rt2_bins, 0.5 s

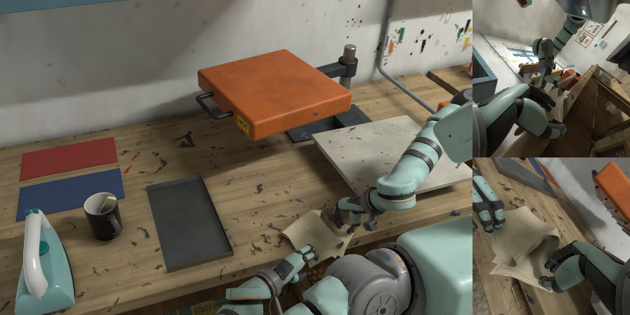R 375 63 14, -1 0 -100, 93 38 -1, 16, tips 13 25 104, 18 53 105, 3 55 105. L 316 188 -15, 31 -70 -64, -26 59 -77, 36, tips 13 -15 104, 18 -64 105, 3 -64 105. Camera -271 556 832, 75 -24 -61, -32 -95 -1

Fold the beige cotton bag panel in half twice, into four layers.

0 128 128 128 128 128 128 200 128 128 128 128 128 128 128 128 128 140 129 136 128 128 128 96 128 134 128 128 123 128 128 123 128
